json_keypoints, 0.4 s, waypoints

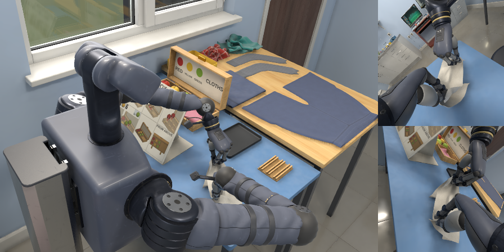R 475 13 50, 0 0 -100, 70 72 1, 0, tips 13 39 125, 24 47 125, 7 50 125, -10 43 56, -22 41 51. L 561 115 93, 1 0 -100, -4 100 0, 0, tips 14 -38 125, 24 -47 124, 7 -48 125, -10 -43 56, -22 -42 51. Base. Camera -243 -606 1061, 53 60 -60, 78 -63 7
{"right": {"points": [474.7, 12.3, 170.2, 468.0, 5.7, 50.2, 481.9, 20.0, 50.3], "thumb": [13.0, 38.6, 124.9], "index": [23.6, 47.0, 124.6], "middle": [6.5, 49.9, 124.8], "ring": [-9.9, 43.2, 55.8], "little": [-21.7, 41.4, 50.8]}, "left": {"points": [560.4, 114.5, 213.2, 560.6, 124.7, 93.2, 561.4, 104.8, 93.2], "thumb": [14.3, -38.4, 125.0], "index": [23.7, -46.6, 124.5], "middle": [6.6, -47.6, 125.3], "ring": [-10.1, -43.4, 55.7], "little": [-21.9, -41.7, 51.0]}, "base": [0.0, 0.0, 0.000]}

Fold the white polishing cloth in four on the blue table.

{"right": {"points": [472.0, 4.7, 196.4, 464.5, -2.9, 76.5, 478.4, 11.5, 76.4], "thumb": [19.2, 76.9, 105.1], "index": [17.7, 31.2, 116.7], "middle": [4.4, 34.0, 114.9], "ring": [-10.0, 43.5, 55.6], "little": [-20.9, 40.8, 51.3]}, "left": {"points": [553.9, 113.5, 229.8, 553.6, 122.5, 109.8, 553.9, 102.5, 109.9], "thumb": [19.9, -75.8, 105.5], "index": [17.0, -30.3, 116.7], "middle": [3.3, -29.7, 114.5], "ring": [-10.3, -43.7, 55.4], "little": [-21.2, -40.8, 51.7]}}
